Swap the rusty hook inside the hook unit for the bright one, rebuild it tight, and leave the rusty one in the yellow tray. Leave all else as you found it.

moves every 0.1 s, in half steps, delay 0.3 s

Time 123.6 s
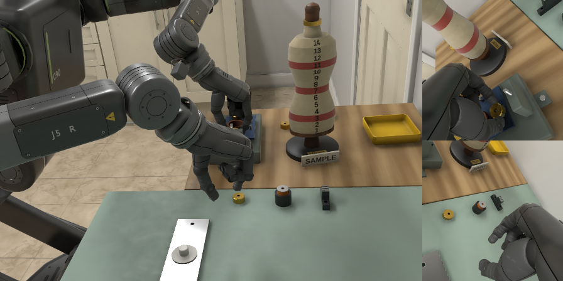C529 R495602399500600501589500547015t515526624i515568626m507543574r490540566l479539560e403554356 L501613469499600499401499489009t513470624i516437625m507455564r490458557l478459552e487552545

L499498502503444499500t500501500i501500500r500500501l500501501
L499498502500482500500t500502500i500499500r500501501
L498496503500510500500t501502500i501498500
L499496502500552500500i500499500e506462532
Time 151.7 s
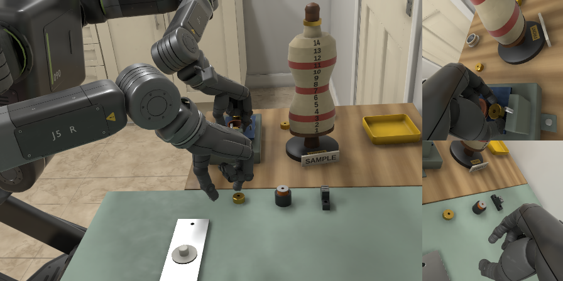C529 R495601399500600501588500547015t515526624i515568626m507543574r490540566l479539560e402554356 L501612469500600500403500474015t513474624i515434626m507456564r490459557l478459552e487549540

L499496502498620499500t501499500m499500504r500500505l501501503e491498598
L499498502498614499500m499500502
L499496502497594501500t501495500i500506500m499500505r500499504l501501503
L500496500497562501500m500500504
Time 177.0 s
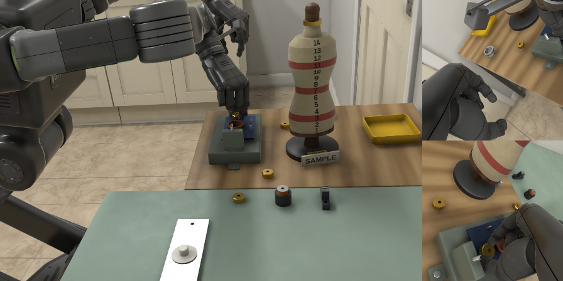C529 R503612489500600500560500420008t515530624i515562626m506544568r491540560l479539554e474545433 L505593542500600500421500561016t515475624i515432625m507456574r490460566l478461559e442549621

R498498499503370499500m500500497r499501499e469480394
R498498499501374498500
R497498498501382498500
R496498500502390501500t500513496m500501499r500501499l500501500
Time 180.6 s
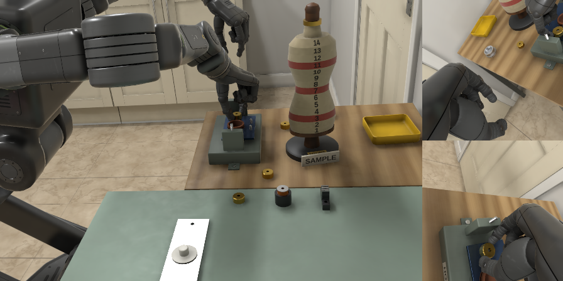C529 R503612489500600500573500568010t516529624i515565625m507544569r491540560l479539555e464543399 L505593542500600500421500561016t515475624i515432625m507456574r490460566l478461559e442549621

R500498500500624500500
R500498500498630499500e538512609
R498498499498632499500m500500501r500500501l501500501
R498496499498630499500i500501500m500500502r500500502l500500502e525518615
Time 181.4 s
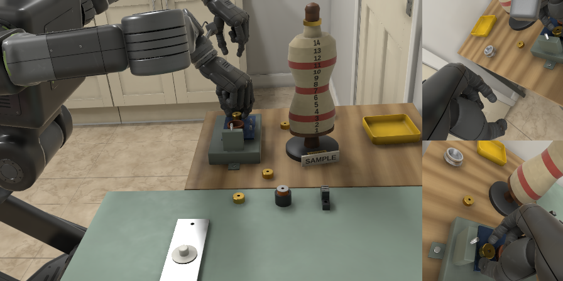C529 R503612489500600501579501439012t516527624i515567625m507544570r491540562l479539556e474548430 L505593542500600500421500561016t515475624i515432625m507456574r490460566l478461559e442549621

R497498498500492500500t501503499i501495498m500500499r499500499e500510496
R497498498500450500500t502509498i501490497m500500497r500500497l500500498
R498498499500410500500t502515496i502486495l501500497
R498498499500382500500m500500497r500500497e486474409
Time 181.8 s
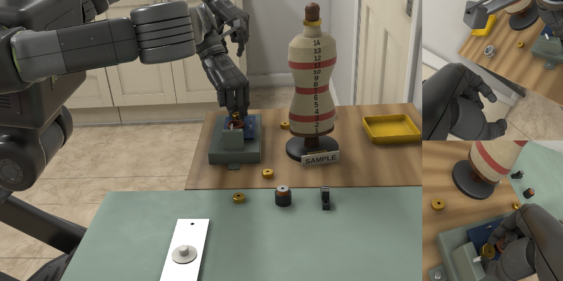C529 R503612489500600500553500415010t514529624i515563626m507544575r491540566l479539560e474548435 L505593542500600500421500561016t515475624i515432625m507456574r490460566l478461559e442549621

R498498499500372500500i502486496m500500497r500500497l501501497
R498498499502372501500m500500497r500500497e470480392
R498498499502372501500m500500497r500500497l500500498
R497496498502376501500m500500497r500500497l500500498e461488403
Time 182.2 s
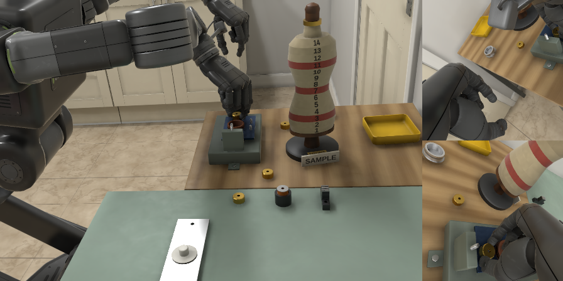C529 R503612489500600500591500458008t516530624i515562625m507544571r490540563l479539557e472545420 L505593542500600500421500561016t515475624i515432625m507456574r490460566l478461559e442549621

R497498498500384500500
R497498498503404499500t500507498i501492498r500500499
R497498498503436499500t499500500i500499500m500500501r500500501l500500501
R498498499503468499500t500498500i500500499m500500502
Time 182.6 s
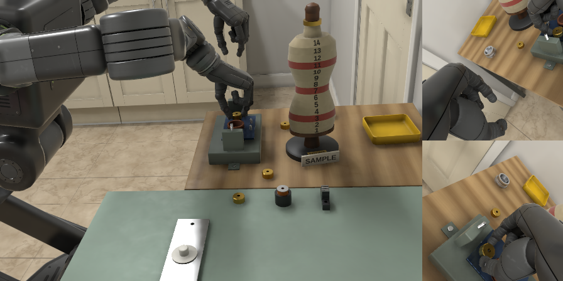C529 R503612489500600499593501538007t516531624i515563626m507544568r491540559l479540554e466543403 L505593541500600500421500561016t515475624i515432625m507456574r490460566l478461559e442549621

R498498499500488500500t500498500i500501499
Rt500497500i500501499
hold
Rt500499500i500501500
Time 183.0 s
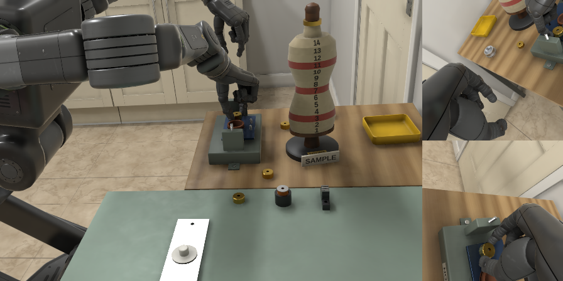C529 R503612489501600500571500570010t516529624i515564626m507544568r491540560l479540554e464543399 L505593542500600500421500561016t515475624i515432625m507456574r490460566l478461559e442549621

Ri500501500
R498498499500506500500
R498498499500518500500
R496498500499550502500i500501501
R497498501500582500500
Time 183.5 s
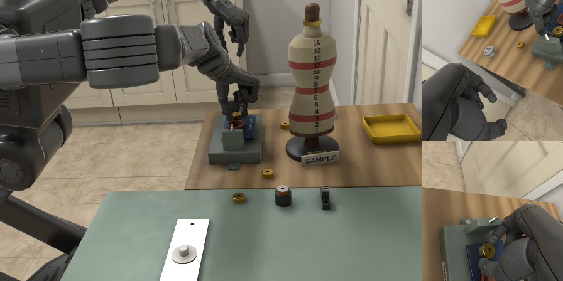C529 R503612489500600500571500570012t516527624i515565625m507544569r491540560l479540554e464543398 L505593542500600500421500561016t515475624i515432625m507456574r490460566l478461559e442549621

R497498501500608500500i500501500m500500502r500500502l500500502
R500498500501622498500e538510587
R498496499498628499500r500500503
R499498497498630499500m499500502r499500503l500500502e534512613
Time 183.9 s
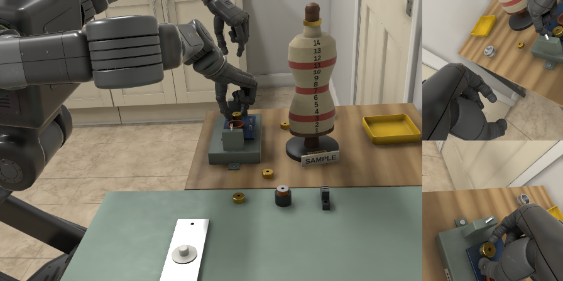C529 R503612489499600500592501540013t516527624i515567626m507544569r491540560l479540555e467545405 L505593542500600500421500561016t515475624i515432625m507456574r490460566l478461559e442549621

R498498499498628499500t499500500m499500502
R497498498498630499500i500499500m499500503r500501503l500499503e516500614
R497498498497604501500t499504500i500495500e509492592
R497496498497568501500t500504500m500500502
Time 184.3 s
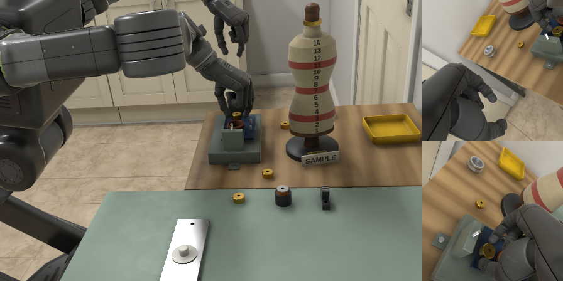C529 R504612489500600501592501461013t516527624i515567625m506544571r490540564l478540557e473547424 L505593542500600500421500561016t515475624i515432625m507456574r490460566l478461559e442549621

R497498498t500504500i500495500e502514520
R498498496500500500500t501500500i500498500e501518498
R499498497500460500500t501505499i501493498m500500499r500500499l501500499
R499498497500416500500t502511497i502488496m500500497r500500497l501500497
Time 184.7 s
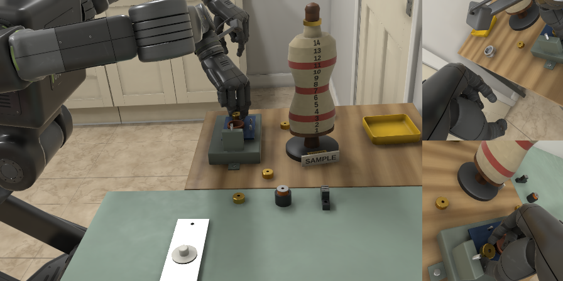C529 R503612489500600500554500416010t515529624i515565626m506544574r490541566l478539560e474547436 L505593542500600500421500561016t515475624i515432625m507456574r490460566l478461559e442549621

R498498499500384500500t501515496i502486495
R497498498502372501500m500500497r500500497e481474399
R497498498502372501500t500515496i502487496m500500497r499500497l501501497
R497498498502372501500m500500497e466484392
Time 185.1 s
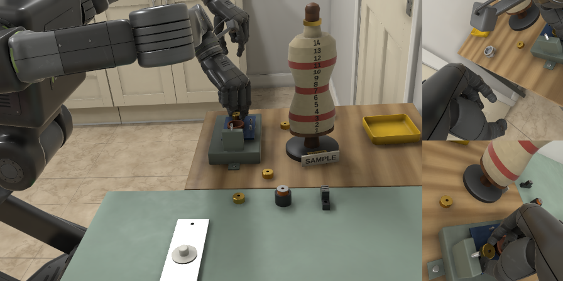C529 R504612489500600500578500437008t516530624i516562625m506544572r491541564l479539558e473546426 L505593542500600500421500561016t515475624i515432625m507456574r490460566l478461559e442549621

R497496498501376498500m500500497r500500497
R497498498503382499500t499513496m500500497r500501497l500500498
R497498498503396499500t499509497i501490497m500500499r500500499e472496443
R498498499502430501500t500501499i500497499m500500501r500500501l500500501
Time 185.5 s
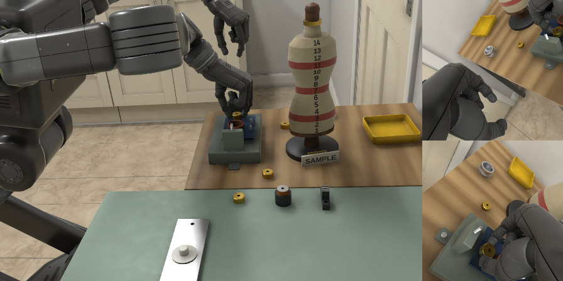C529 R503612489499600499599501515007t516531624i515563625m506544569r490540561l479540555e468543407 L505593542500600500421500561016t515475624i515432625m507456574r490460566l478461559e442549621

R498498499502462501500t500498500i500500499m500500502
R498498499502494501500i500501500
R498498499502522501500t500498500i500501500
R498498499500560500500t500498500i500501500
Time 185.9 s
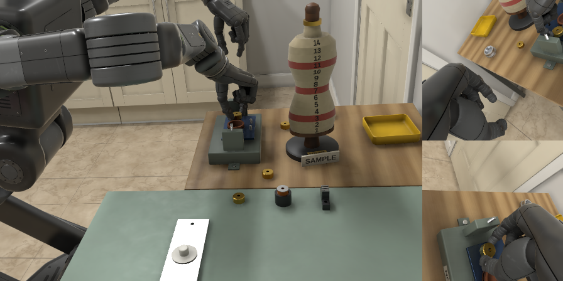C529 R503612489500600499574500568008t516530624i515564625m506544568r490541560l479540554e464542399 L505593542500600500421500561016t515475624i515432625m507456574r490460566l478461559e442549622

R498498499500592500500i500501500
R498498499498614499500
R498496499498624499500
R500496500498628499500m500500501r500500501l500500501e537512608
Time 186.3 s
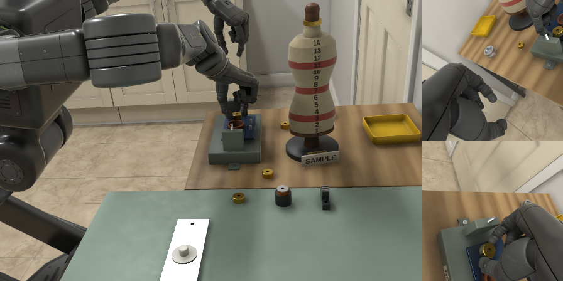C529 R503612489499600500586501551012t516528624i515566625m506544569r490541561l479540555e466544402 L505593542500600500421500561016t515475624i515432625m507456574r490460566l478461559e442549621

R500496500499630497500t500499500m500500502r500500502
R498498499498632499500m500500502l500500502e524518614
R497500498497626501500t499501500i500497500m500500504r500500504l500499504e514498610
R497498498497596501500t499504500i500495500
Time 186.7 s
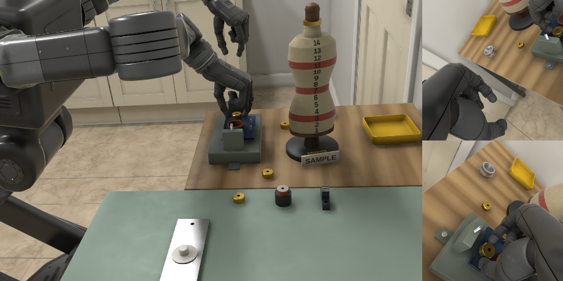C529 R503612489499600500597501475012t516528624i515566625m506544570r490541561l479540555e473546420 L505593542500600500421500561016t515475624i515432625m507456574r490460566l478461559e442549621

R497496498498556499500i500494500
R497498498500516500500t500504500i501494500
R497498498500488500500t501503499i501495498e501512491
R498498499500446500500t501509497i501490496m500500497r500500498l501501498
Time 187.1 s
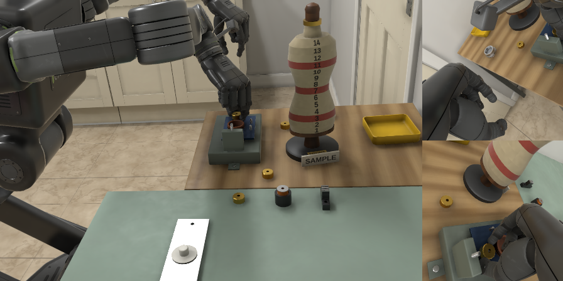C529 R503612489500600500557500418010t515529624i515564626m507544573r490541565l478539559e474547435 L505593542500600500421500561016t515475624i515432625m507456574r490460566l478461559e442549621

R498498499502406501500t502514496i502486495r500500497
R498496499502380501500t501513496m500500497l501501497e484470408
R498496499500372500500m500500497r500500497
R498498499500372500500m500500497r500500497l500500498e470480392
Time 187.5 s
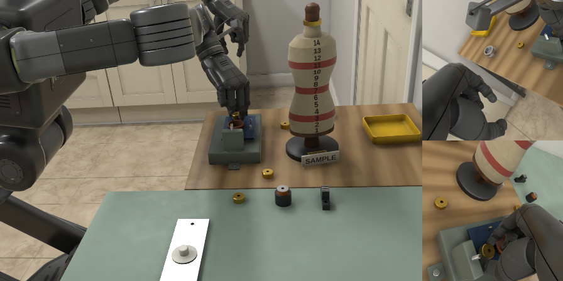C529 R503612489500600500569500427008t516530624i515562625m507544572r490541565l479539559e474547429 L505593542500600500421500561016t515475624i515432625m507456574r490460566l478461559e442549621

R497498498500372500500m500500497l500500498
R497498498503378499500t500512497m500500497r500500497l500500498e464494407
R497498498502384501500
R497498498502408501500t500506499i501493498m500500499r500500499
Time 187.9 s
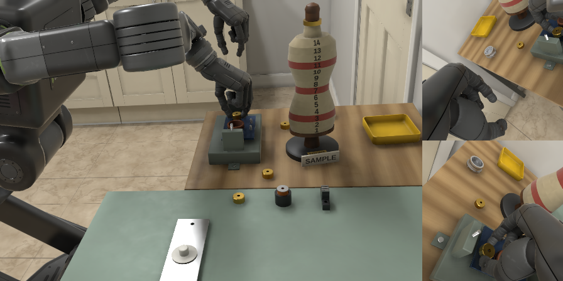C529 R503612489499600499600501501008t516530624i515562625m507544569r490541561l479540556e469543410 L505593541500600500421500561016t515475624i515432625m507456574r490460566l478461559e442549621

R498496499502438501500t500499500i500499500m500500502r500500501l500500501
R498498499503474499500t500499500i500501500m500500502
R497498498502500501500t500498500i500501500e499496502
R497500498500534500500t500498500i500501500e507510511
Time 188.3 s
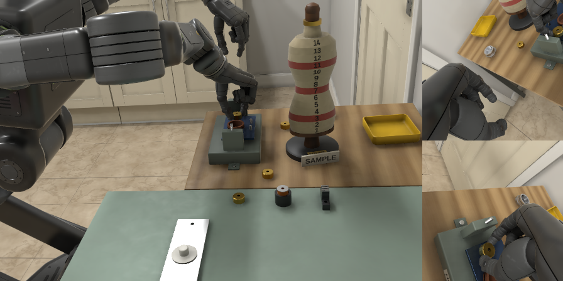C529 R503612489500600499576500564008t516531624i515563626m507544567r491541559l479540554e464542399 L505593542500600500421500561016t515475624i515432625m507456574r490460566l478461559e442549622

R498498499500570500500
R497500501500600500500t500500499
R500496500500618500500i500499499e536508579
R498498499500626500500t500501500
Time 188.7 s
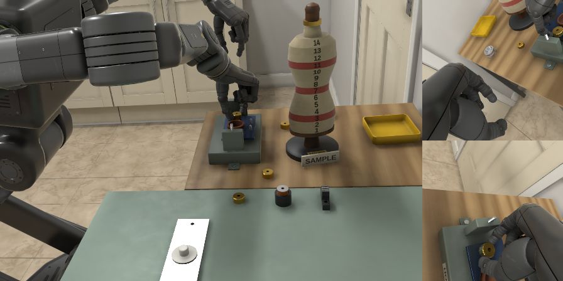C529 R503612489500600500580500560012t516528624i515566626m507544568r491541560l479540555e465544401 L505593542500600500421500561016t515475624i515432625m507456574r490460566l478461559e442549621

R499496497498630499500e535508611
R498498499498630499500
R498496499498630499500e521510614
R497498498497618501500t499499500i500497500m499499506r499500506l500499505e512496602
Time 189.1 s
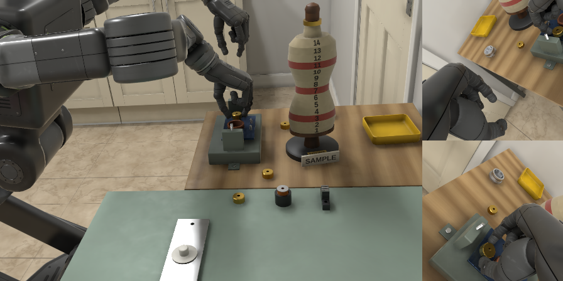C529 R503612489499600501599501489011t516528624i515565625m507544568r491541560l479540555e472546416 L505593542500600500421500561016t515475624i515432625m507456574r490460566l478461559e442549621

R498496499497584501500
R498496499497546501500i500496500
R497498498500518500500i500499500r500500501
Rt501505499i501495498m500500499r500500499l501500499
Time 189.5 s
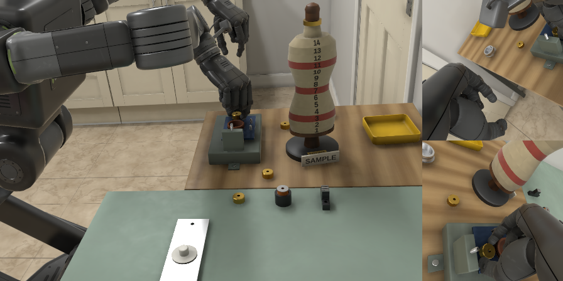C529 R503612489500600500562500421011t516528624i515564625m506543571r490540563l479539558e474546434 L505593542500600500421500561016t515475624i515432625m507456574r490460566l478461559e442549621

Rt501509498i501493497m500500497r500500497l501500497
Rt501506499i501495499
Rm500500497r500500497l501500497
R498498499500494500500m500500497r500500497l501500497
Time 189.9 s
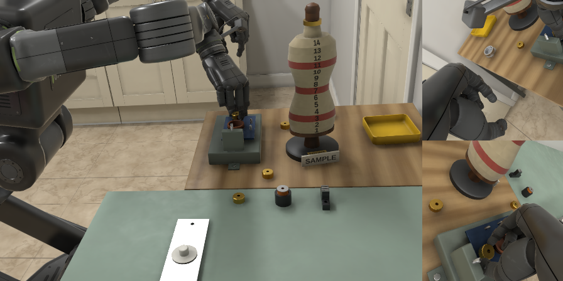C529 R503612489500600500551500414010t515528624i516563625m506543574r490540565l479539559e474547436 L505593541500600500421500561016t515475624i515432625m507456574r490460566l478461559e442549621

R498498499500486500500m500500497
R498498499500452500500t500504499m500500497r500500497l500501498
R498498499500414500500
R499498497500384500500i500494498m500500497r500501498l500501499e487470412
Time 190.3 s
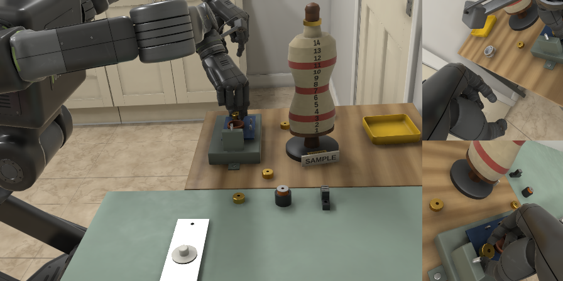C529 R503612489500600500553500415009t515529624i516563625m506543570r490540561l479539556e474547435 L505593542500600500421500561016t515475624i515432625m507456574r490460566l478461559e442549621

R498498496502372501500
R497498498502372501500t500506499i501492498m500501498r500501499l500501499e471480390
R497498498502372501500t500508499i501491498m500501498r500501498l500501498
R497498498501378498500t500509498i502490497e464490407
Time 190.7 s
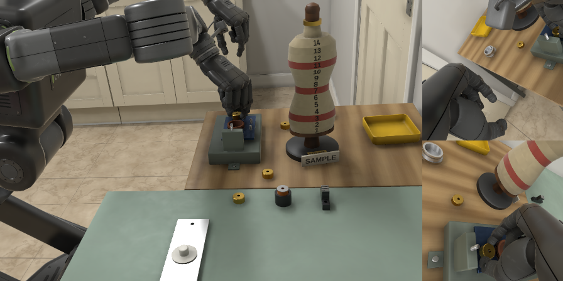C529 R504612489500600500590500457009t515529624i515563625m506544566r490541559l479540554e472543421 L505593542500600500421500561016t515475624i515432625m507456574r490460566l478461559e442549621

R497500498503386499500t500510497i502487496m500501498r500501498l500501498
R497498498502402501500t499506499i501492498m500500499l500500499e475480454
R498498499502430501500t500501500i500498500m500500501r500500501l500500501
R498498499503464499500t500498500i500501500
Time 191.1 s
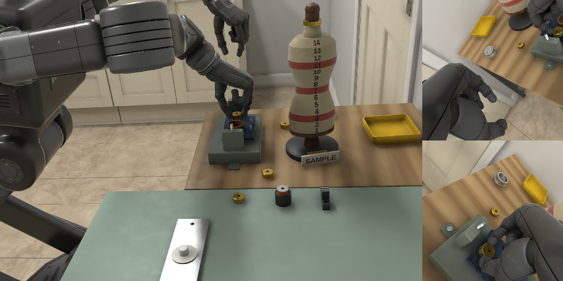C529 R503612489500600499594500535008t516531624i515563625m506545564r490542557l478541552e466541404 L505593541500600500421500561016t515475624i515432625m507456574r490460566l478461559e442549621

R498498499502494501500t500498500
R498500496502522501500t500497500i500501500
R498500499500564500500e516538517
R498500499500600500500t500499500
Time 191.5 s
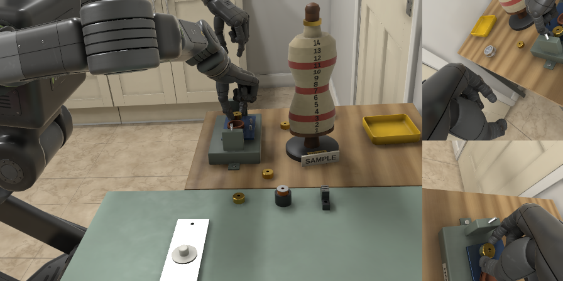C529 R503612489500600500572500569010t516529624i515565626m506545564r490542558l478541552e464539400 L505593542500600500421500561016t515475624i515432625m507456574r490460566l478461559e442549621

R500498500500622500500i500500499
R501496498498628499500e539512597
R500496500498632499500
R498496499498632499500i500501500m500500502r500500502l501499502e530516618
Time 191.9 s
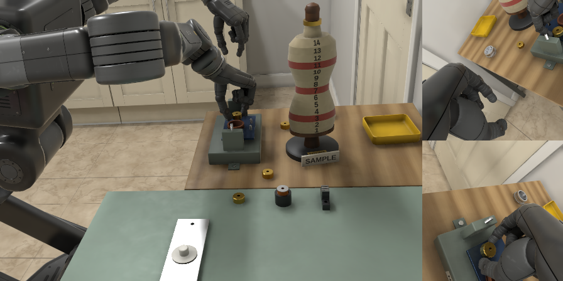C529 R503612489499600500595501532013t515527624i515566626m506545565r490542558l478541553e468545406 L505593542500600500421500561016t515475624i515432625m507456574r490460566l478461559e442549621

R496498500498630499500r500500503l501498503e522516613
R497496498498620499500t500502500i500498500m500499509r500498508l501498507e513494604
R498496499498588499500t500504500i500496500
R498496499498550499500r500499504
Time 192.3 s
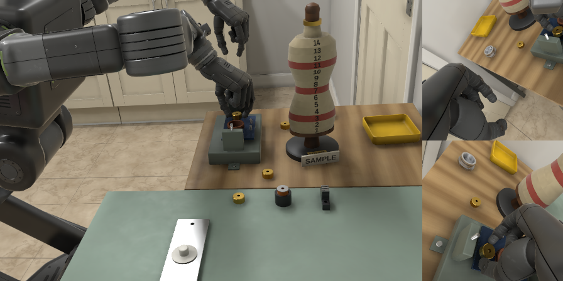C529 R503612489499600501587501452013t515527624i515567625m506545566r490542559l478541554e474547426 L505593542500600500421500561016t515475624i515432625m507456574r490460566l478461559e442549621

R497498498497512501500t499499500i500496500l500500501
R498498496500482500500t500502499i500498499
R499498497500436500500t501508498i501493498m500500498r500501498l500500498
R498498499502398501500t502514496i502489496m500500497r500500497l501500497
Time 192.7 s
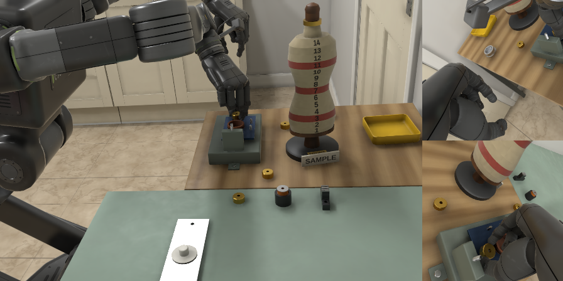C529 R503612489500600500553500415010t515529624i515564625m506543574r490540566l479539560e474547436 L505593542500600500421500561016t515475624i515432625m507456574r490460566l478461559e442549621

R498498499500376500500t501514496i502488496m500500497
R497498498500372500500m500500497r500500497l501501497
R498496499500372500500m500500497r500500497
R497496498502374501500m500500497l500500498e464496395
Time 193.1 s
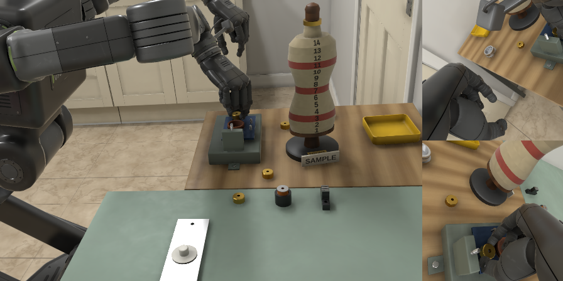C529 R503612489499600500584500446008t516530624i516563625m506544572r490540564l479539558e473544424 L505593542500600500421500561016t515475624i515432625m507456574r490460566l478461559e442549621

R497498498503378499500m500500497r500500497l500500498
R497498498503386499500t500511497i502489497e468494431
R498498499503414499500t500505499i501495499m500500499r500500499
R498496499502446501500t500499500i500499500m500500502r500500502l500500501
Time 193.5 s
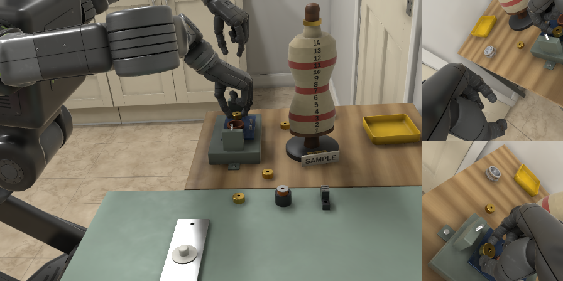C529 R503612489499600499597501525007t516531624i515563625m506544568r491540561l479540555e467543405 L505593542500600500421500561016t515475624i515432625m507456574r490460566l478461559e442549621

R498496499502480501500t500498500i500500499r500500502
R498498499502504501500
R498500499500540500500i500499500
R498498499500576500500
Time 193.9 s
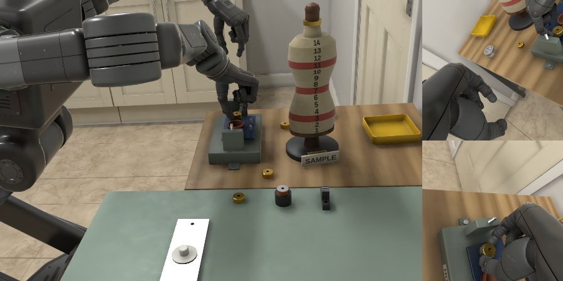C529 R503612489500600499573500569009t516530624i515565625m507544568r491540560l479540554e464542399 L505593542500600500421500561016t515475624i515432625m507456574r490460566l478461559e442549622

R498498499500606500500
R500496500501622498500
R498498499498626499500i500498499e538514601
R498496499498630499500
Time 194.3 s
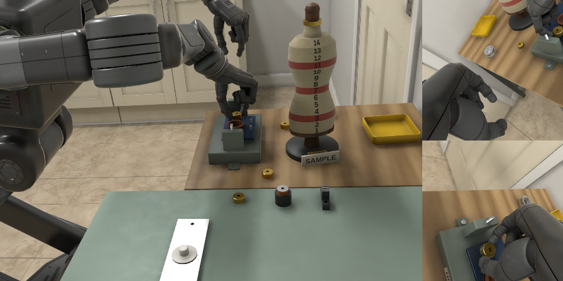C529 R503612489499600500590501544010t516529624i515566625m507544569r491540561l479540555e467544404 L505593542500600500421500561016t515475624i515432625m507456574r490460566l478461559e442549621

R498498499498630499500e527518616
R498498499498630499500e519508613
R498498499497612501500t499501500i500501500m500500505r499500505l500499505e510488598
R497498498497578501500t500506499i501495499m500500504r499500504l500500503
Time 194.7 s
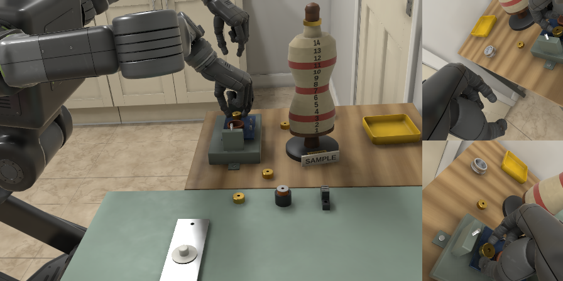C529 R503612489500600501594501465011t516528624i515564625m507544569r491540561l479540555e473547423 L505593542500600500421500561016t515475624i515432625m507456574r490460566l478461559e442549621

Rt500511497i501490497m500500499r499501500l500501500e502508527
R498496496500502500500t501512497i501488497r500500497l501501497
R499498497500468500500t501512497r500500497
R498498499500426500500m500500497r500500497l501501498
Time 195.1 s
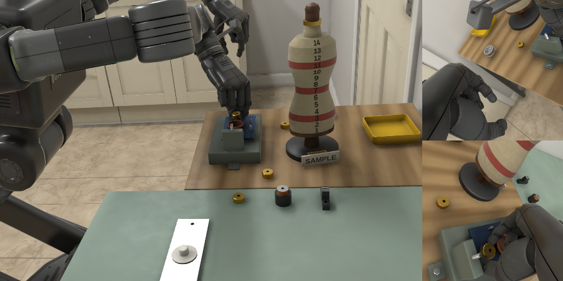C529 R503612489500600500554500416009t515530624i516564624m507544573r490540565l478539558e474547436 L505593542500600500421500561016t515475624i515432625m507456574r490460566l478461559e442549621

R498498499500392500500i502490497m500500497l500500498
R498498496502374501500t501512497m500500497r500501497l500500498
R498498496502370501500m500500497r500501497l500500498e473480392
R497498498502370501500
